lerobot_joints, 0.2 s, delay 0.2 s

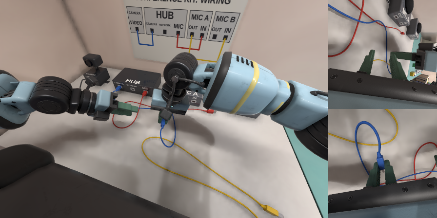R joints 120 3 -86 86 -87 82 68, 462 108 78, -6 21 -98, -26 94 22, 12. L joints 135 84 -111 139 79 -32 71, 440 220 113, 50 -61 -62, 0 -71 70, 36. Torso joints 340. Base. Camera 211 24 438, 63 20 -75, 31 -95 0
{"right_j1.pos": 120.0, "right_j2.pos": 2.6, "right_j3.pos": -86.3, "right_j4.pos": 86.3, "right_j5.pos": -87.2, "right_j6.pos": 81.8, "right_j7.pos": 67.6, "right_grip.pos": 11, "left_j1.pos": 134.6, "left_j2.pos": 84.2, "left_j3.pos": -110.5, "left_j4.pos": 139.3, "left_j5.pos": 78.7, "left_j6.pos": -32.3, "left_j7.pos": 71.3, "left_grip.pos": 33, "t1.pos": 339.9, "forward.pos": 0.0, "left.pos": 0.0, "turn_left.pos": 0.0}

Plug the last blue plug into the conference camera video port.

{"right_j1.pos": 114.3, "right_j2.pos": 5.7, "right_j3.pos": -82.2, "right_j4.pos": 88.0, "right_j5.pos": -89.4, "right_j6.pos": 70.5, "right_j7.pos": 71.8, "right_grip.pos": 0, "left_j1.pos": 133.9, "left_j2.pos": 83.4, "left_j3.pos": -110.6, "left_j4.pos": 140.1, "left_j5.pos": 75.6, "left_j6.pos": -31.9, "left_j7.pos": 74.3, "left_grip.pos": 33, "t1.pos": 339.9, "forward.pos": 0.1, "left.pos": 0.0, "turn_left.pos": 0.0}
